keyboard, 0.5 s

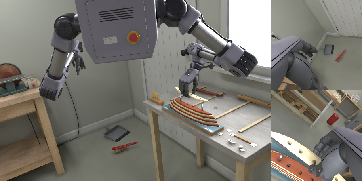R 236 505 1150, 0 100 -1, -85 -1 -53, 23, tips 15 27 124, 22 65 125, 5 64 125, -12 63 122, -31 60 109. L -407 368 1426, 0 100 1, -5 1 -100, 96, tips 15 12 123, 26 -105 124, 5 -106 125, -16 -106 122, -39 -100 104. Base. Camera 661, -5 36 93, 99 13 0

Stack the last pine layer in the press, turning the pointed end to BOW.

R> x15 B -4 -16 2.8
